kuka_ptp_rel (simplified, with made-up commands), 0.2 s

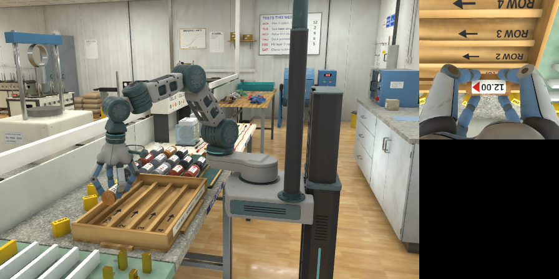R joints 13 -71 28 84 12 65 3, 491 317 121, 10 -1 -100, 71 70 6, 58, tips 0 -36 156, 37 0 157, 0 41 157, -41 0 157. Torso joints 551. Base. Camera -46 1262 537, 22 -94 -24, -97 -23 -1

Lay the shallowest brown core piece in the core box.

PTP_REL {A1 -6.04, A2 5.41, A3 6.06, A4 -8.65, A5 1.69, A6 2.37, A7 -1.16}
GRIP(43.5)
